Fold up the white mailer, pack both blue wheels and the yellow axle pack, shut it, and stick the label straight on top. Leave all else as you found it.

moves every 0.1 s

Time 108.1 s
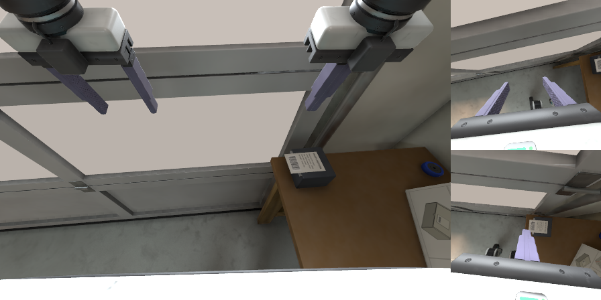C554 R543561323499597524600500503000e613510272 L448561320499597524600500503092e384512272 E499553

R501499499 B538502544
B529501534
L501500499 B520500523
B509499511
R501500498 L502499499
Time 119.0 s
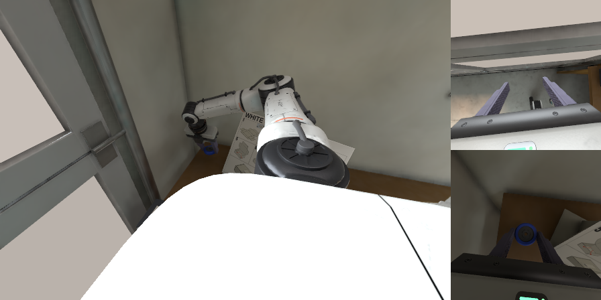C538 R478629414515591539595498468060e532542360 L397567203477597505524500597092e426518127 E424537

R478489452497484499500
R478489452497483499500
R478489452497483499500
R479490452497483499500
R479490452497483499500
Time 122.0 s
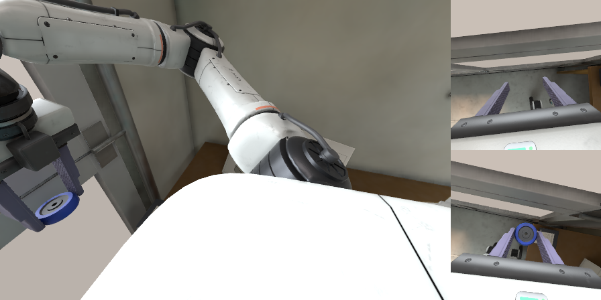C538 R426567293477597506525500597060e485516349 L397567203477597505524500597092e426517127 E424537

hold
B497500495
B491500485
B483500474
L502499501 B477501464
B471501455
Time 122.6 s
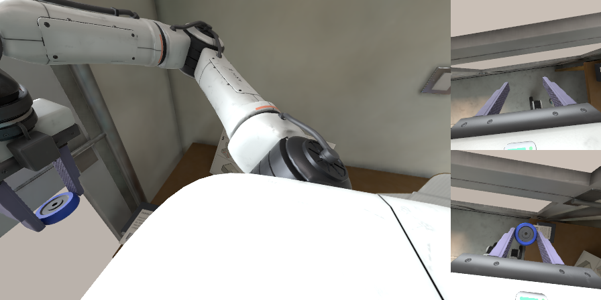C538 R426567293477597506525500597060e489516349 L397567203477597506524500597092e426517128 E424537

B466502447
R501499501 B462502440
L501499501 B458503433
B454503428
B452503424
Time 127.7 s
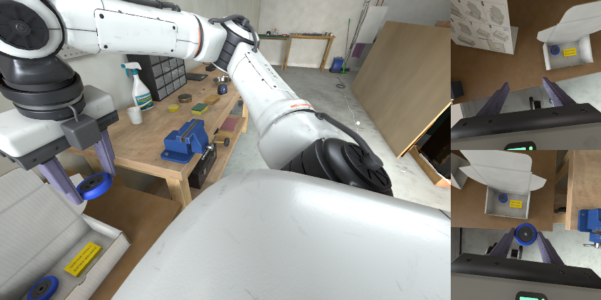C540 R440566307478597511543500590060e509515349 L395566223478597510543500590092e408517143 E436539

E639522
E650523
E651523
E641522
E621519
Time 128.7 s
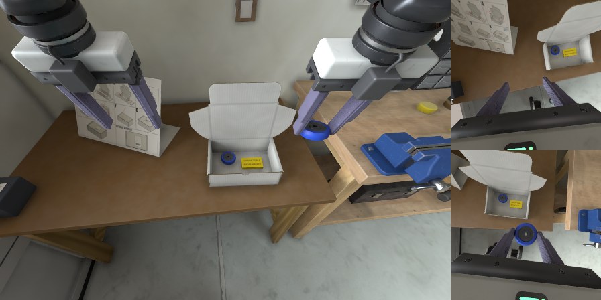C549 R544562316500597524600500501060e613511274 L450562320499597524600500502092e384513272 E499549

hold
hold
hold
R495506503501500500500
R489513507
R481523512502499500500
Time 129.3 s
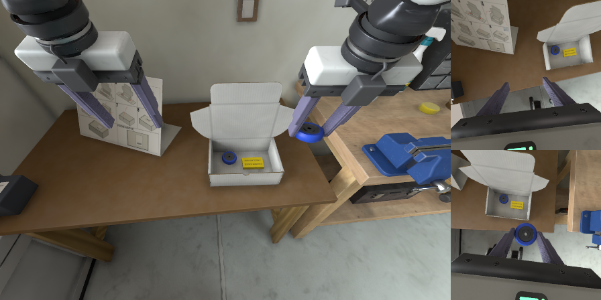C549 R542566318500597525600500501060e612512275 L450562320499597524600500502092e384513273 E500549

R475530517504499500500 L500501501
R471534519504499501500 L501507504
R470535519504500501500 L502516507
R470535520504500501500e476510521 L504527513499500500500
R470535519505499501500 L505536517499499500500
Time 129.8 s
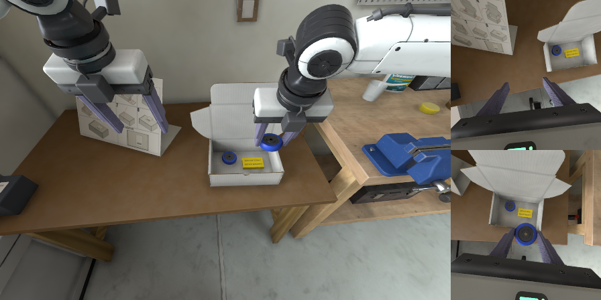C549 R526585329500595532600500502060e600517287 L451571325499597523600501502092e385516275 E500549

R471536519505499500500 L506541520
R471536520504499500500 L506543521
R470535520504499501500 L506543521499500499500
R470535519504499501500 L506542520e511516512
R471534519505499501500 L506541520500499500500e511514511
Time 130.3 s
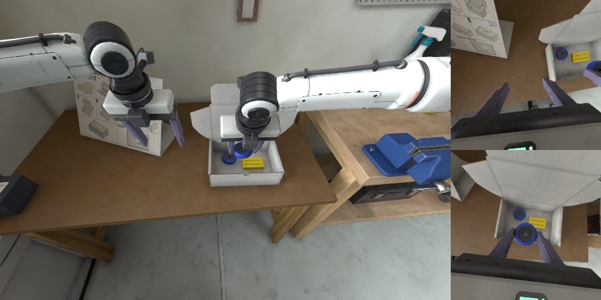C550 R510605339499592538600500504060e584527297 L455594336499598521600500503092e390525282 E500549

R474532518504500501500 L506538519500499500500
R479525514503500500500e476513507 L505530514
R485516510503500500500e484507504 L503520509
R493507505 L501509504
hold
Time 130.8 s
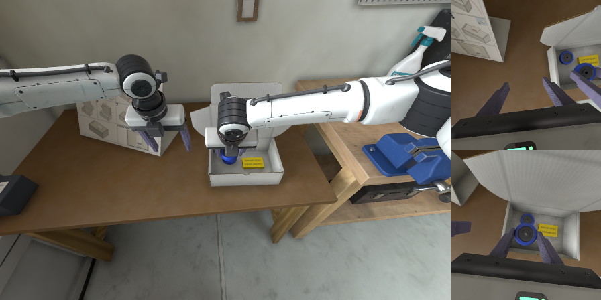C550 R502615344499591542600500504060e573534300 L456606341499598521600500504092e395531286 E500549

L500500500
hold
R500501500 L500500500
R500510500
R501521501
R501534501500499501500
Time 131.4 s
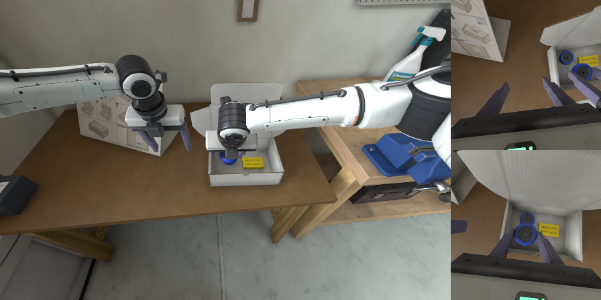C549 R502619344499591542600500503060e573536300 L456606341499598521600500504092e394531286 E500549

R500543500e494523500
R500542500500500500500
R500534500
R500525500
R499516499
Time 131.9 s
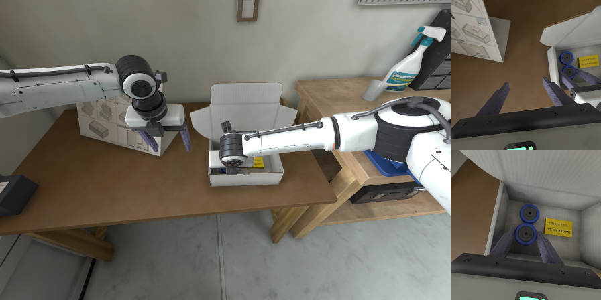C550 R502639344498591542600500504060e570548300 L456606341499598521600500504092e395531286 E500549

R500508500
R500503500500500500512
hold
hold
hold
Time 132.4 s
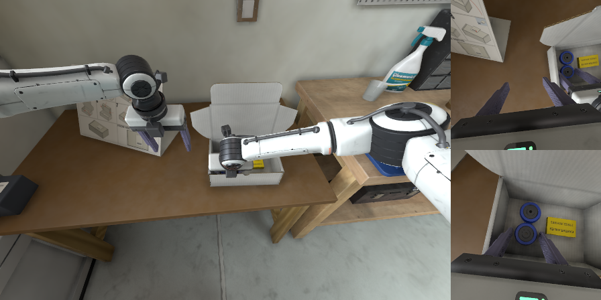C550 R502641344498591542600500504072e569549300 L456606341499598521600500504092e394531286 E500549

hold
hold
R501490500 L501499504501504499460
R501478500e504484502 L502497508502510498460
R500464500 L503495512504517496460
R500454500 L504493515505522495500
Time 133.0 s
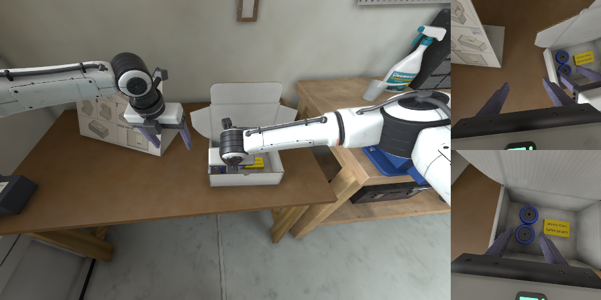C550 R502632344498591542600500504072e571543300 L457605344505597524599497489092e393532285 E500549

R501450501 L504492517506524495500
R505452501499498500472e512471498 L505492518506525495473e495504496
R518461502498491499500e507482499 L505492518506526495500e495504496
R531471504498485497500e536481489 L506492517506527494500e496505498
R542479505497480498500e546484483 L506492516506527494500
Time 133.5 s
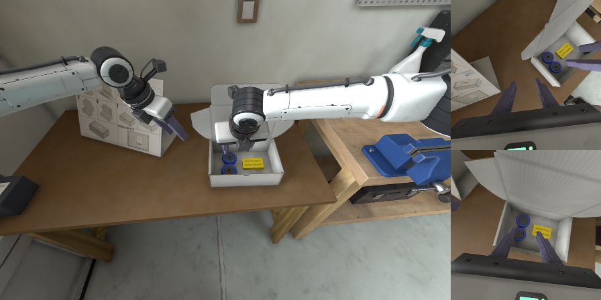C549 R509610345495592540599498516047e583531298 L460601354528593526582491444052e389535283 E500549

R547480506497478497500e549487478 L505491516506526495500
R548480506497477496500e543491477 L505491516506526495500
R548481505496477496500e538492476 L505492516506526495500
R548481506496477496500 L505492515507526495500
R548480506497477496500 L504492515507527495500
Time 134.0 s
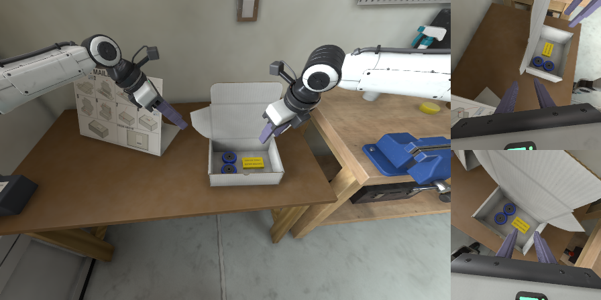C550 R535598349485594530583495556044e606525285 L463595363548586517545493411044e394539286 E500549

R548480505497477496500 L504493515506526495500
R546482505497477496500 L506495514506524495500
R538484508497478496500 L508501511505520496500
R527486513497478496500 L510508508504514497500
R512488523496475495500e478493518 L514517505502507499500
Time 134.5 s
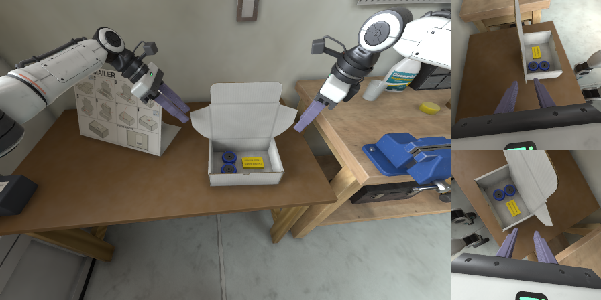C549 R557588353481597517553495585044e612525279 L467595369559581503506499400044e409542294 E500549

R500490531496473495500 L516522503501502500480
R495491532497474495500 L514521501
R495492529497476496500 L510516501
R496496526498478496500 L507510500
R495503523499481496500
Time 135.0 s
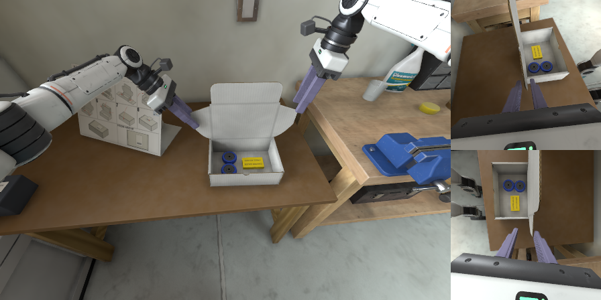C550 R556584367483598503512499599044e588524295 L473604369559581502504500400024e414547295 E500549

R495514516499487497500
R495526508500494498500 L500500500
R497530503501498499480
R498526501
R498518500
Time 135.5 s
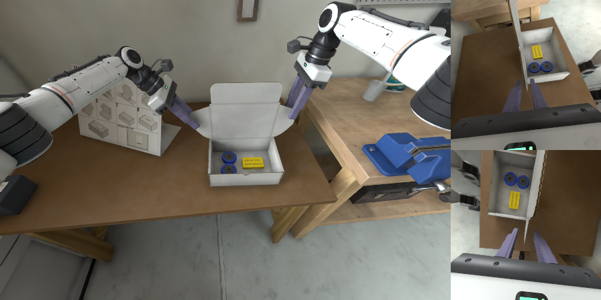C550 R553594372485599499495501600044e577531299 L474604370559581502504500400024e414547295 E500549

R498508500
hold
hold
hold
hold
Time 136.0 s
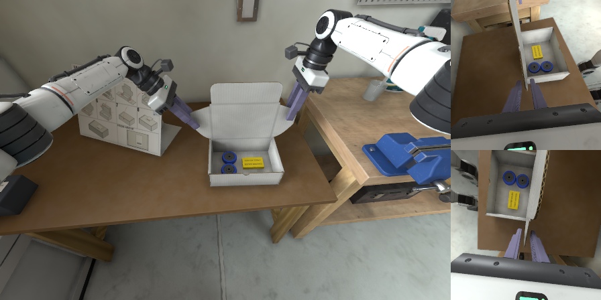C550 R553598372486599499496500600024e577532299 L474604370559581502504500400024e415547295 E500549

hold
R500500500500501499496 L500500500500500500496
R500499500
R500499500500500500496 L500500500500500501496
R500500500500501500500 L500500499500499501496
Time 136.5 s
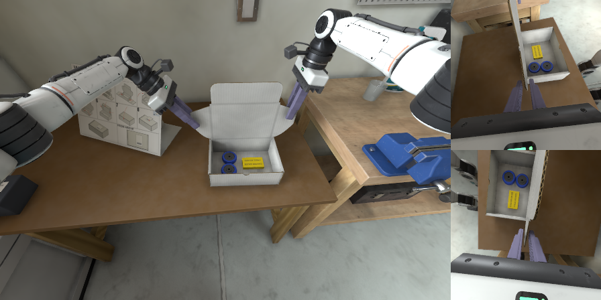C550 R553597372486599499496500600016e577531299 L474604370559581502504500400020e415547295 E500549

R500500498500506500496 L500500498500494500500
R500500496500512500500e514495496 L500501496500488500496e473499490
R499500494500518500497 L501500492500482500500
R499501492500523500500 L502500490500477500497
R498501491500525500497 L503501489500475500500
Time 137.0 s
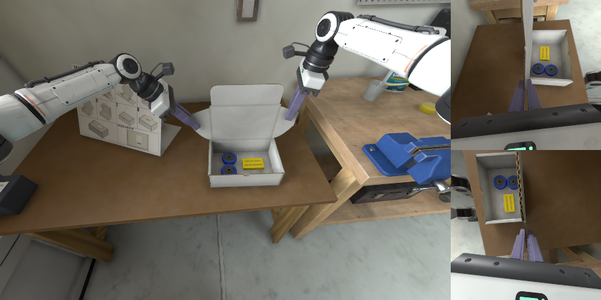C550 R553598370487599503522500597008e585530297 L474605367555581518530501405009e400546289 E500549

R497501491500526501500 L505501489500475499497
R496501492500526501497 L507501490500475499500
R496501492499526500500e510493494 L507500491499474500497
R495500493499526500500e506492496 L507500491499474500500
R494501493499526500505e504494497 L508501493499474499500
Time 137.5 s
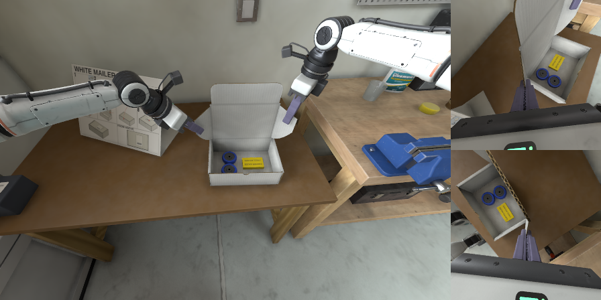C550 R550598366490599509565499576002e593527293 L477605361541581542571501429002e392541285 E500549

R494501493500526500500e504495497 L509501494500474500505
R493501494500526500500e502496498 L509501494500474500500
R493501494501526501500e503496498 L509502494501475499500
R492502493503526501500e504494497 L510502495502475499500
R492502493503525501500e503494497 L510502495503475499500
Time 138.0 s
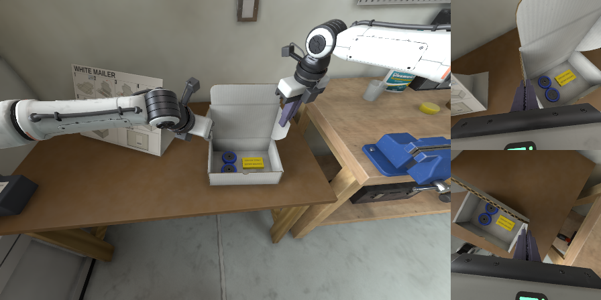C550 R546598362495598517593498537002e595524292 L482605358517579559596501470002e401542290 E500549

R493502495503524502500e501496499 L510502496503476499500
R493502496503522502500e500496499 L509502497503479499500
R494502495504519502500 L508503497504481498500
R495504493507515502500 L506505495507485499500
R497506491510511502500 L504506494510489499500e519508504
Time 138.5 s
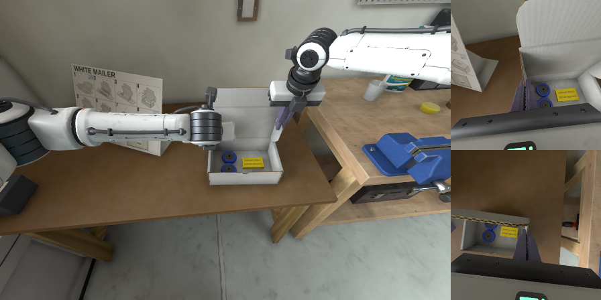C550 R543599359500596527600500500002e597521290 L487606356495572569600499508002e417547296 E500549

R499508489513507501500 L502508492513494500500e511511501
R500509488515504501500 L501509492515497500500e508515499
R501511487516502501500 L500510492516499501500
R501511488515501501500 L500510492515499501500
R501512489515500500500 L500511493516499501500
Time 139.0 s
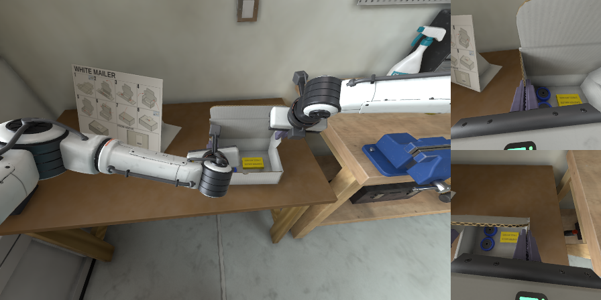C549 R543604353500585553600504494002e606523285 L487611351491550586599495513002e421555296 E500549

R501513490515500500500 L500511494516499501500
R501511492512500501500 L500509495513499501500
R500508494508500501500 L500506497509499501500
R500505497504501501500 L500503499505500501500
hold
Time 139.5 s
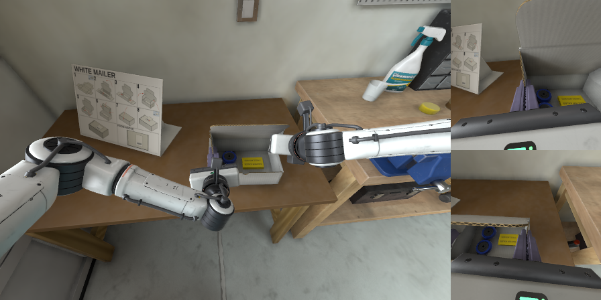C549 R543608349499572569600506495002e610531283 L488615349491532594599494512002e426564294 E500549

R500501500499500500500
hold
R500501501499500500516
hold
hold
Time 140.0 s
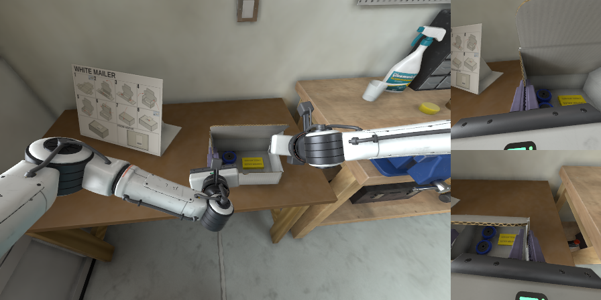C549 R543609349499572569600506495018e610531283 L488616349491531594599494512002e426564294 E500549

hold
R500499499500500500526
R499502491e500498500
R499507482500501500500
R499511473
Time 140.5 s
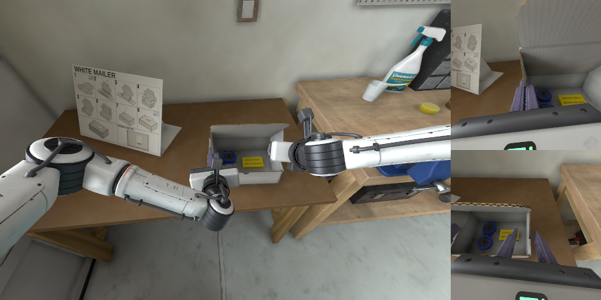C550 R542611343500572569600506494044e610531283 L488616349490532594599494512002e426564294 E500549

R502513468500501500500
R511509476500501500500
R521504488e517500483
R529500497e522494476 Le501499501
R531495503499499499500 L500500500
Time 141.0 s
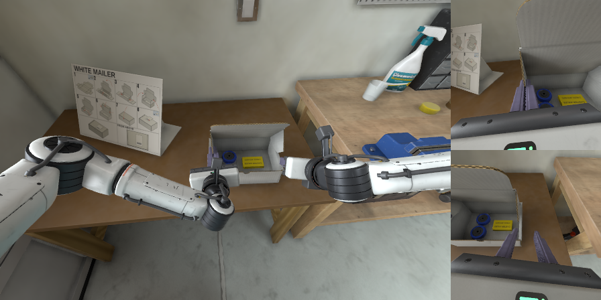C550 R551614335500572569600506493044e617533275 L488615349490532594599495512002e426563294 E500549

R521486512498494497500
R510477520497490495500
R503469526496487493500
R501466528495485492500e500479496
R501469523494482491500e500482496
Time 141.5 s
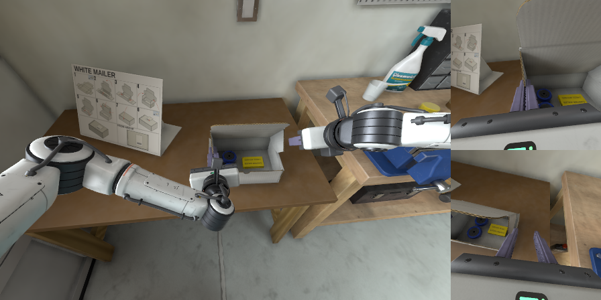C550 R557599347494577563599495516044e622524268 L488615349490532594599495512002e426563294 E500549

R502474516493478489500
R502477512493475488500
R502478510492474487516
R501479509492473486500
R498479508492472486500
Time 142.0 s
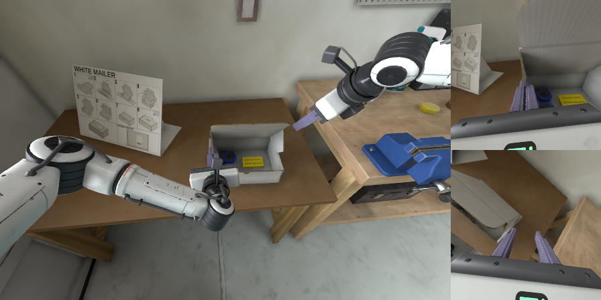C550 R558588353487587549580480556052e619515269 L487616349490532594599495512002e426563294 E500549

R490481506491472487500
R483483504491472487500
R481485504492473486500e470486524
R480486504493474487500e467486523
R475489502494478489500
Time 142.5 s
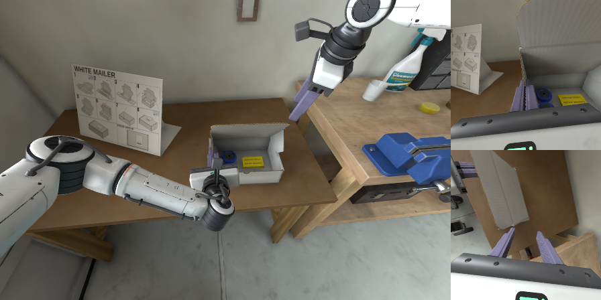C550 R548577356491596526532478592060e605507280 L488615349490531594599495512002e426563294 E500549

R469494501494482491500
R460498501495483491500
R455499500496483492500
R462500500496487493500e460497516
R475500500497491495500e470497510
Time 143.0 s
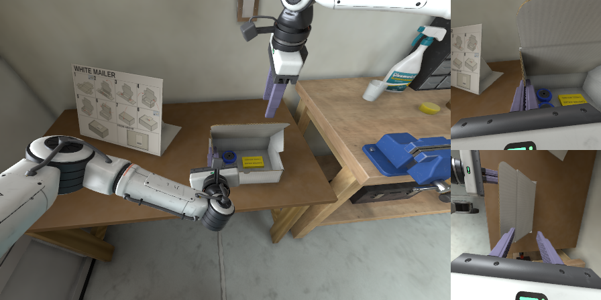C550 R528576356500599516501484599060e583506291 L488616349490532594599495512002e426563294 E500549

R488500500499495498500
hold
hold
hold
hold
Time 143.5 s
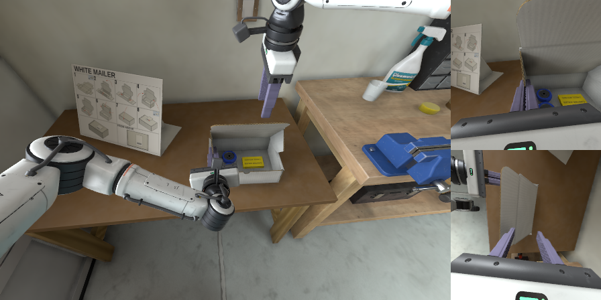C550 R526576356500599515498485599060e580506293 L488615349490532594599495512002e426563294 E500549

R500504494
R500508486500499500500
R501511481501498500500
R501514479501498500500
R501519480
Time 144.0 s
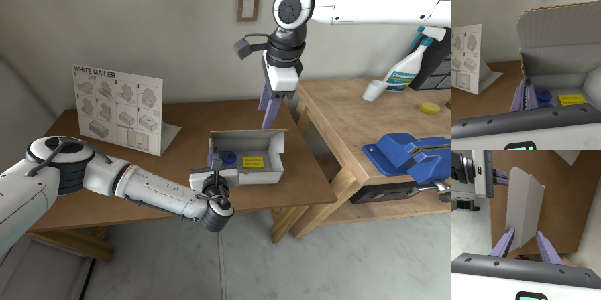C549 R526581348499599517496483598060e585505291 L488616349491531595599494511002e426563294 E500549

R501524484499499500500e507504499
R501528489
R501530495
R501530502
R501528507498500499500
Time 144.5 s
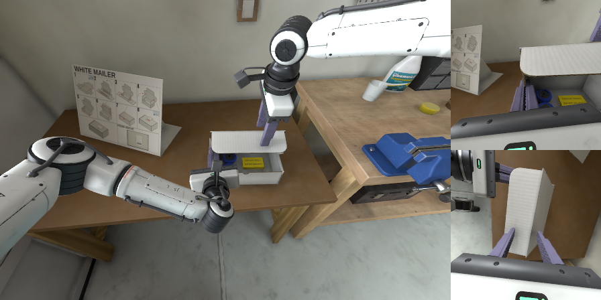C549 R526593344499599516496484599060e587510292 L488616349491530595599494511002e427563294 E500549

R501524509495500499500
R501519509493500499500
R501515509492500499500
R500512507492500500500 L500499500499500499516
R500508505495500500500 L501499500500500499500
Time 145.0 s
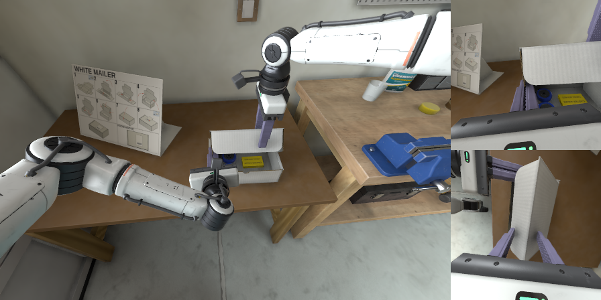C549 R526601349500600503496497600061e580517296 L487616349490531594599495512002e426563294 E500549

hold
hold
L500500498500500500525
L501499490
L502497480
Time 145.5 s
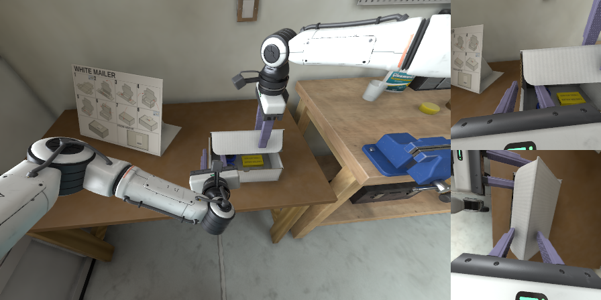C549 R526602349500600503496497600061e579518297 L488615346490531595599494512043e426564294 E500549

L502496469e505504499
L501496464e506505499
L494497471e499505498
L484499483e489501498
L469500492e474495497
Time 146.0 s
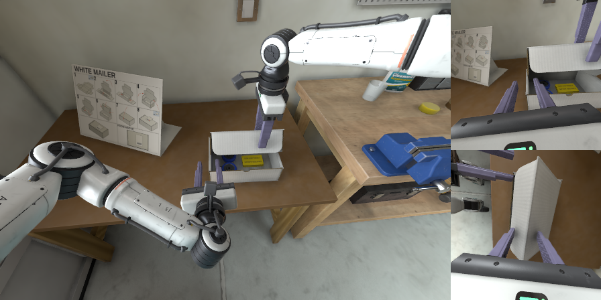C549 R526602349500600503496497600061e579518297 L484613332490531595599494512043e425565293 E500549

L459500495e464491495
L463500496e463496491
Re497498500 L474500498e470502488
L487501499e484504492
L496501500
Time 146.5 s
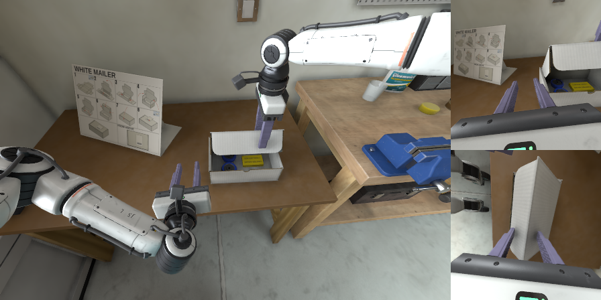C549 R526602349500600503496497600061e579517297 L469613330490531595599494512043e410564289 E500549

hold
hold
hold
R500503502502500500490
R500503503506499500500
R500503504510499500500
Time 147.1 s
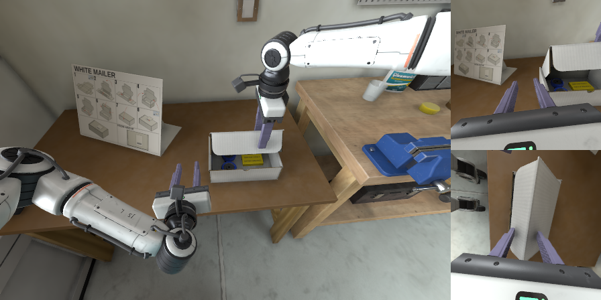C550 R526602349500600507495493600061e580517296 L469613331490531595599494512043e410564288 E500549

R499503505514500501500
R500506502516500501490
R500509499517500501490
R500512495517500501500e508491494
R500510495513500501500
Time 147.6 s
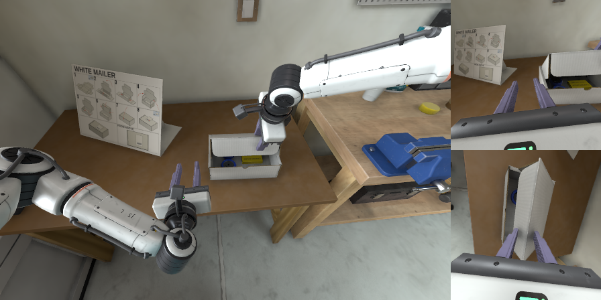C549 R526607349498592539495461592043e587512292 L469613331490531595599494512043e410564289 E500549

R500506497506500500500
hold
hold
R500500500500500500500
hold
hold
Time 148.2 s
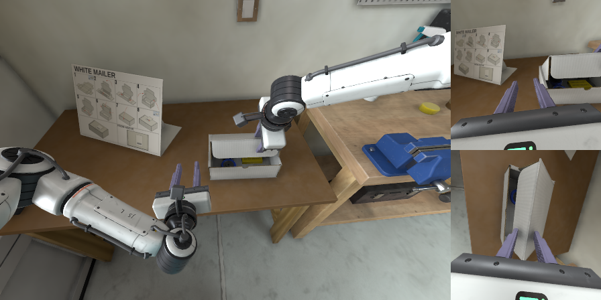C550 R526607349498591542495458591043e588512292 L469613331490531595599494512043e410564288 E500549

hold
hold
R501509497508500500500e503507501
R502517492516499500505e512520501
R501520490518499501500e510527503
R500518493516500502500
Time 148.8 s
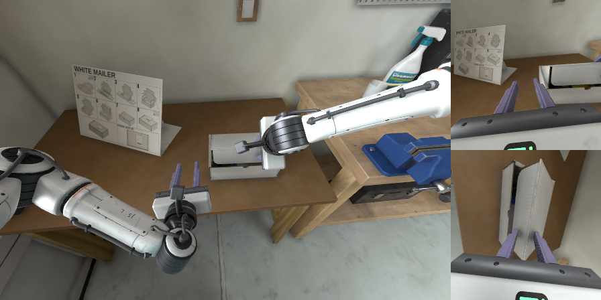C549 R526613346497580560495440580043e591518293 L469613331490531595599494512043e409564288 E500549

R499516494512500501500
R500513495508500501500e501522503
R500507497e504516500
R500503499501500500500
hold
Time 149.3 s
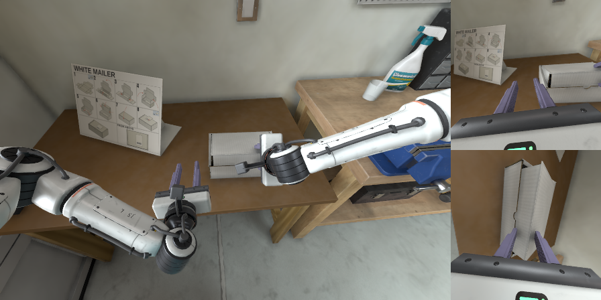C550 R526617344496573568496431573048e592527294 L469613330490531595599494512043e410564288 E500549

hold
hold
hold
R500501501495500500516
R501502502491500499500
R501502504485500499500
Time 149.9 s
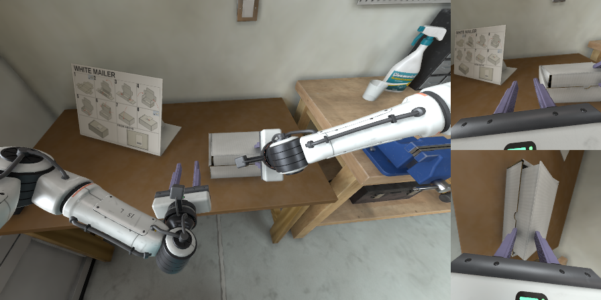C549 R526618345497579561495439579048e592525294 L469613331490531595599494512043e410564289 E500549

R500503505480500499519
R500502505478500499500
R500501503477501499500
R499501499477501499500
R499502496477500499500
